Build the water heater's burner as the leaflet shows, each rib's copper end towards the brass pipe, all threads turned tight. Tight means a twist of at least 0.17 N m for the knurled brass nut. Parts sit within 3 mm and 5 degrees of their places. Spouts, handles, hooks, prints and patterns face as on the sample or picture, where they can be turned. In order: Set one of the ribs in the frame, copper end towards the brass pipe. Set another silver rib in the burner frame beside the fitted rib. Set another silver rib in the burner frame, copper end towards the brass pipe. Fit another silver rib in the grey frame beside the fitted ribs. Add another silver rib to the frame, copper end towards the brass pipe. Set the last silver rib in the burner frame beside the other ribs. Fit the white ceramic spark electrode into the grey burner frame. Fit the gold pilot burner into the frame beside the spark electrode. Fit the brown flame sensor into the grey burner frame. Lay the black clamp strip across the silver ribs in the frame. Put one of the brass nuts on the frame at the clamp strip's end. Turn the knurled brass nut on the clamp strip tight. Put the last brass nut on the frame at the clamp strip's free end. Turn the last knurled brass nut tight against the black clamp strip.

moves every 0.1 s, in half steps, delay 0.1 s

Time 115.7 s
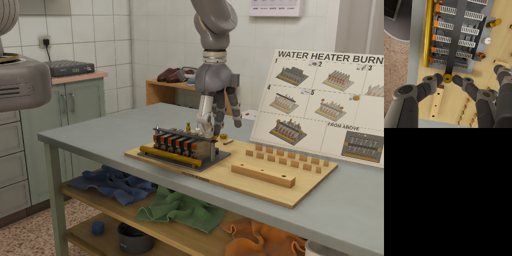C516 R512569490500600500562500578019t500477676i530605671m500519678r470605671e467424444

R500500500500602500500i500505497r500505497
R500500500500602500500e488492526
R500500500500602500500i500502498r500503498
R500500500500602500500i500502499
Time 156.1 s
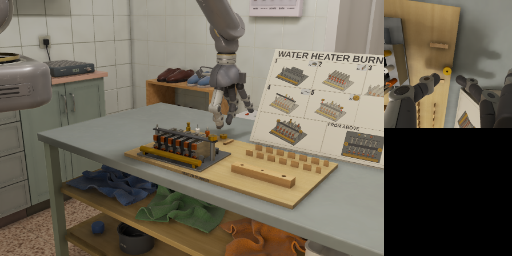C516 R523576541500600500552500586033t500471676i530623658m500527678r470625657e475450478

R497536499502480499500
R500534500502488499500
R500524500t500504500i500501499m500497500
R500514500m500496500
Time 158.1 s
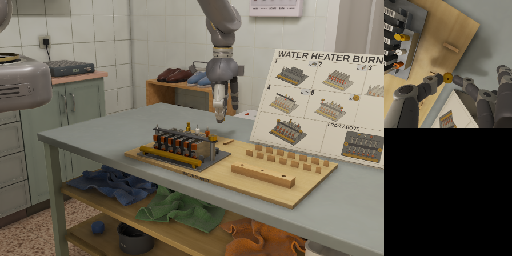C516 R518566539500600500511500599018t500478675i530605672m500520677r470608670e471438470

R418460460498424501500i500495502r500498501e477442446
R410482455498420501500e479452449
R408496452498418501500i500496502
R401500449498420501500i500495502r500497501
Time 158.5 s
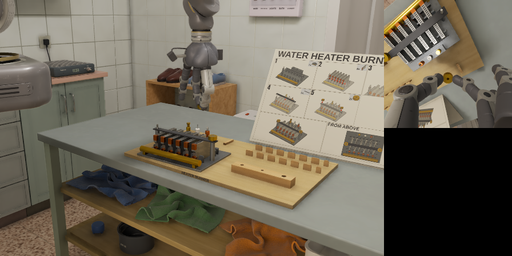C516 R500559530501600501453500588018t500478675i530599674m500520677r470605672e465426459

R397502449499424503500
R406510453499438503500r500496502
R420518461498454501500r500494503
R449520476498472501500
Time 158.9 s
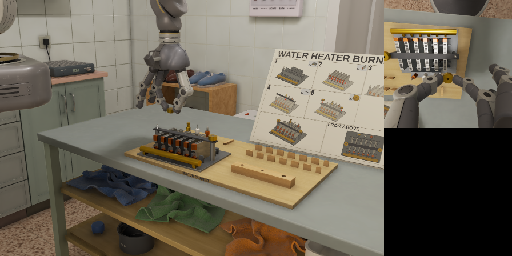C516 R478560519501600501415500552018t500478675i530595676m500520677r470602673e459419454

R474520488498486501500
R491514494r500497501
hold
hold
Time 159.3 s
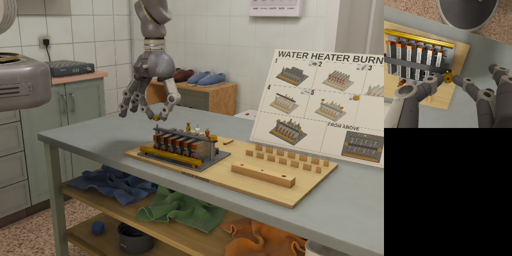C516 R473564516501600500410501543018t500478675i530594676m500520677r470596676e459419454

hold
hold
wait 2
R501500502
hold
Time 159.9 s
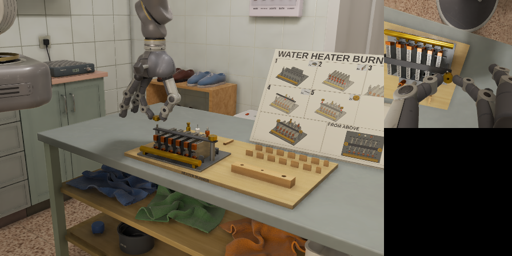C516 R473564517500600500410500543018t500478675i530594676m500520677r470595676e459419454

hold
hold
R501510497501500502500
R501520497502498503500
R501522497
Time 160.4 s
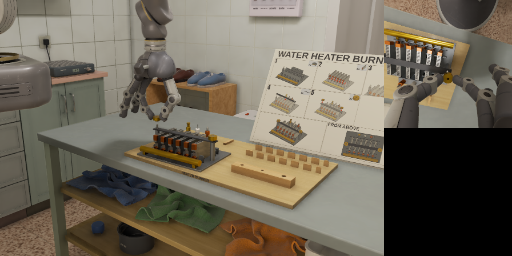C516 R473565516500600500410499543018t500478675i530594676m500520677r470595676e461421454

R502520499
R500512500
hold
hold
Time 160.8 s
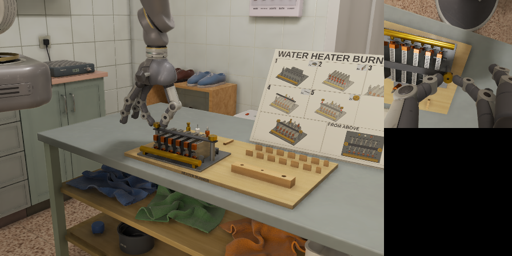C516 R473569516499600500410499543018t500478675i530594676m500520677r470595676e463422456

R498502501499532498500t500507498m500490497r500499500
R498502501499564498500t500505499m500492498
R498500501499584498500t500504499i500502499m500494498r500501500
R498502501499598498500i500504498m500495499r500504498e479490523
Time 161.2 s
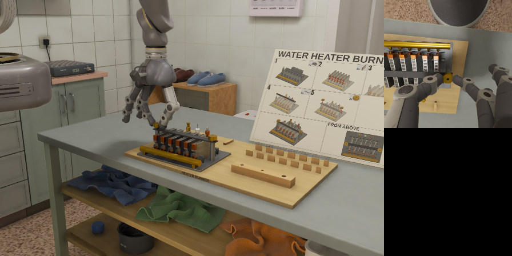C516 R473569516500600500428500570018t500478676i530594676m500519678r470594676e459420459

R500502500500602500500t500504499i500507497m500496499r500507497
R501500502500602500500i500508496m500497499r500508496
R501502502500602500500t500503499i500508496r500508496
R500502500500602500500i500507496r500507496
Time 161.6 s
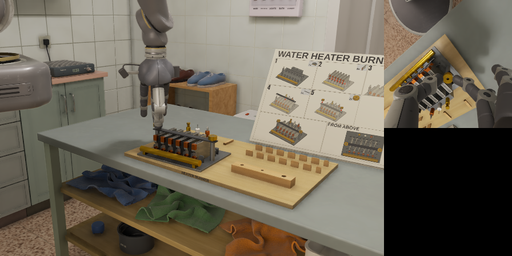C516 R473569516500600500509500600019t500477676i530603672m500520678r470603672e454418465

R500500500500604500500i500506497m500497499r500506497
R500502500500604500500i500505497r500505497
R500502500500602500500i500504498
R502500499500602500500i500503498r500502498
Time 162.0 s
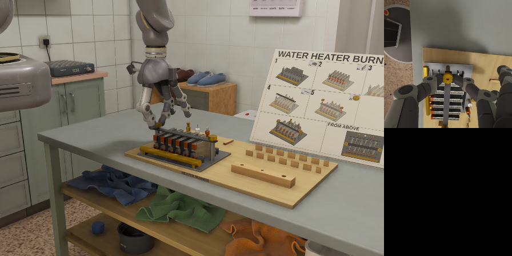C516 R473569516500600499572501569019t500477676i530609669m500520678r470609669e448416470

R502502499502602499500m500497499
R500502500502602499500r500502499
R500500500500602500500i500501499r500502499
R502502499500602500500
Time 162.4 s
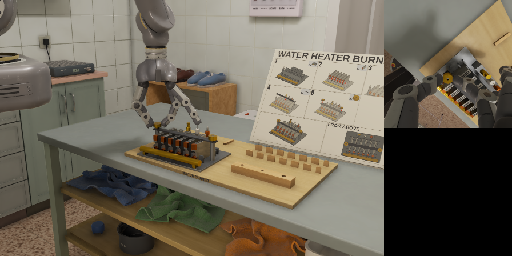C516 R473569516500600500599500487020t500477676i530612667m500520678r470612667e442415476

R502502499500602500500
R500502500500602500500e478500521
R500502500500602500500
R499502498500602500500
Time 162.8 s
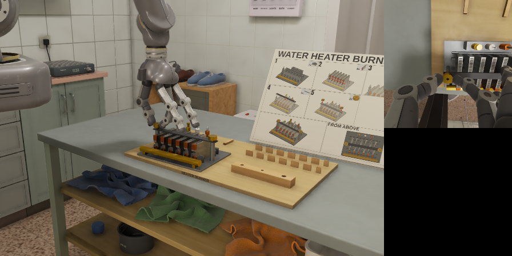C516 R473569516499600501567501426019t500477676i530612667m500520677r470612667e437415481

R499502498499602498500
R499502498497602499500
R499502498500602500500
R499502498500600500500t500502500m500498500
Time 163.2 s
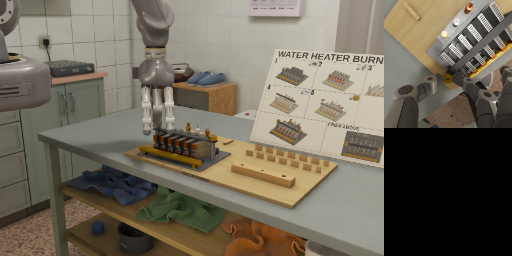C516 R473569516500600500493500400019t500477676i530612667m500520677r470612667e430416487

R499502498500588500500t500501500m500499500e478506521
R500502500500572500500t500499500m500501500
R499502498498540501500t500498500m500502500
R499502498498512501500t500496500m500503500
